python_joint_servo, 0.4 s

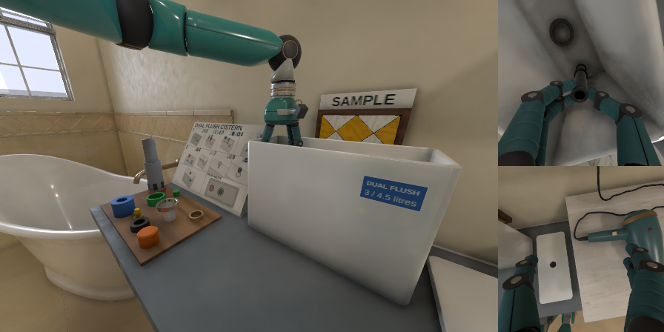R joints 118 89 -91 132 -100 70 -17, 457 -246 1115, 58 -1 -81, -2 -100 0, 126, tips 0 -75 146, 12 74 147, -12 74 147. L joints 92 69 -83 85 100 -81 9, 527 312 969, 1 -1 -100, -90 43 -2, 12, tips 0 16 144, 12 -15 146, -12 -13 145. Torso joints 480. Base. Head 46 17. Camera 173 67 1080, 67 68 -30, 72 -70 0
right.servo_j([2.063, 1.549, -1.593, 2.298, -1.751, 1.227, -0.295])
right.gripper.move(0.126)
right.move_thumb(0.000, -0.075, 0.146)
right.move_index(0.012, 0.074, 0.147)
right.move_middle(-0.012, 0.074, 0.147)
left.servo_j([1.610, 1.205, -1.443, 1.479, 1.745, -1.419, 0.156])
left.gripper.move(0.012)
left.move_thumb(0.000, 0.016, 0.144)
left.move_index(0.012, -0.015, 0.146)
left.move_middle(-0.012, -0.013, 0.145)
torso.move(0.480)
base.move(0.000, 0.000, 0.000)
head.move(0.798, 0.300)

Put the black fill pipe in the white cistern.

right.servo_j([2.064, 1.551, -1.592, 2.299, -1.750, 1.227, -0.295])
left.servo_j([1.601, 1.204, -1.431, 1.481, 1.738, -1.429, 0.008])
left.gripper.move(0.016)
left.move_thumb(0.000, 0.018, 0.145)
left.move_index(0.012, -0.017, 0.146)
left.move_middle(-0.012, -0.015, 0.146)
head.move(0.795, 0.300)
